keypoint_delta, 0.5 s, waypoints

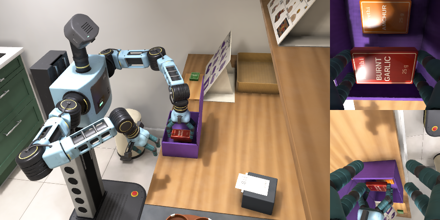R -114 811 896, 31 89 33, -89 16 42, 56, tips 18 -36 131, 19 36 131, -19 37 131, -19 -36 131. L 22 892 1078, -1 100 1, 98 1 -17, 83, tips 19 48 131, 19 -51 131, -19 -50 131, -19 49 131. Base. Camera 1838, -3 58 82, 100 6 0

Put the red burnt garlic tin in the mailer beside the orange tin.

R500500501505499498497501501t500499500i500500500m500501500r500499500 L499566500487499501516500496t500491500i500515501m500515501r500487501 B500500500
